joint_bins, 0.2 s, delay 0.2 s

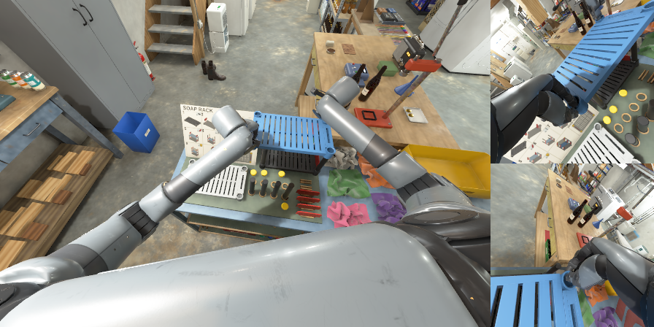R joints 17 53 -21 95 20 -83 76, 593 -461 331, -1 1 -100, 60 -80 -1, 0, tips 17 41 123, 24 54 124, 6 53 124, -14 43 56. L joints 32 12 -51 102 17 -75 27, 521 -98 330, -1 0 -100, -79 61 1, 0, tips 16 -42 123, 24 -53 124, 6 -45 64, -14 -43 56. Torso joints 917. Base. Head -10 59. Camera 117 -13 856, 51 -9 -86, -17 -99 0

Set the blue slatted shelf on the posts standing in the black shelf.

145 123 121 95 130 144 118 1 128 128 128 128 128 128 128 128 128 128 128 128 150 122 117 97 141 146 136 0 128 128 128 128 128 128 128 128 128 128 128 128 128 128 128 128 128 128
